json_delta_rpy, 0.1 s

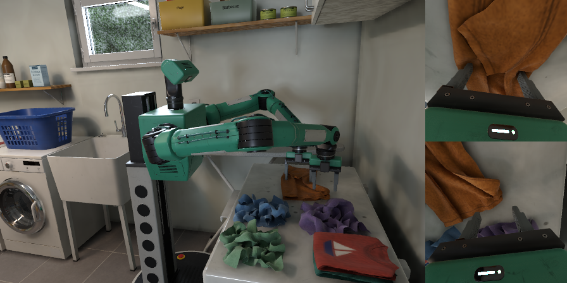R 678 -102 60, 1 0 -100, 99 -17 1, 65. L 587 74 18, -3 -25 -97, 99 -12 0, 95. Base. Camera 531 -1210 551, -24 93 -26, 97 24 -6

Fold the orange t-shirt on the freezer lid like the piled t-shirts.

{"right": {"position": {"x": -3.2, "y": 2.0, "z": 8.1}, "grip": 0.79}}
